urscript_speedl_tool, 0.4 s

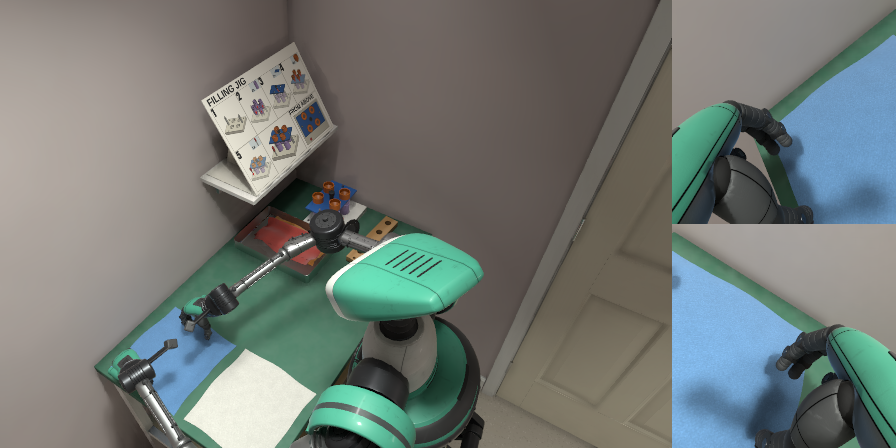R -381 1211 798, -7 99 -7, -82 -2 58, 58, tips 15 10 124, 24 84 125, 6 83 125, -10 40 66, -22 39 59. L -505 1211 662, 0 99 15, 75 10 -65, 58, tips 15 -10 125, 23 -83 126, 6 -83 125, -10 -40 66, -22 -39 60. Base. Camera 1273, 1 70 71, 100 -1 0

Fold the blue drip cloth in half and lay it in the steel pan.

speedl(in_tool([-0.042, 0.070, 0.055, 0.04, -0.02, -0.13]), a=5) # right
rq_move(101) # right
set_thumb([0.000, 0.000, 0.000]) # right
set_index([0.000, 0.000, 0.000]) # right
set_middle([0.000, 0.000, 0.000]) # right
set_ring([0.000, 0.000, 0.000]) # right
set_little([0.000, 0.000, 0.000]) # right
speedl(in_tool([0.015, -0.012, 0.056, -0.15, 0.00, -0.20]), a=5) # left
rq_move(99) # left
set_thumb([0.000, 0.000, 0.000]) # left
set_index([0.000, 0.000, 0.000]) # left
set_middle([0.000, 0.000, 0.000]) # left
set_ring([0.000, 0.000, 0.000]) # left
set_little([0.000, 0.000, 0.000]) # left
set_base([0.000, 0.000, 0.000])
